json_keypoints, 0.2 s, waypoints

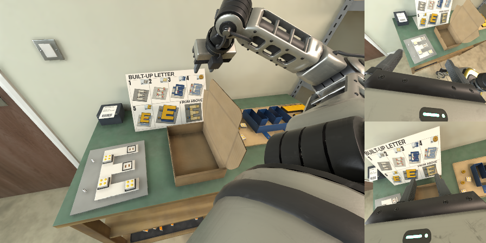R 399 -457 356, 57 -38 -73, -55 -83 0, 47. L 381 171 420, 32 -70 -64, -91 -42 0, 110. Base. Head -44 40. Camera 101 -59 524, 55 -53 -65, -70 -72 0
{"right": {"points": [330.7, -412.0, 444.4, 417.2, -429.4, 356.5, 380.2, -484.9, 356.4]}, "left": {"points": [341.8, 255.0, 496.2, 321.9, 143.8, 419.6, 439.7, 198.7, 419.6]}, "base": [0.0, 0.0, 0.000], "head": [-0.772, 0.702]}

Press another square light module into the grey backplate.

{"right": {"points": [310.3, -454.2, 458.0, 397.3, -473.7, 371.0, 359.5, -528.7, 371.0]}, "left": {"points": [341.8, 254.9, 496.2, 321.9, 143.8, 419.5, 439.8, 198.7, 419.5]}}
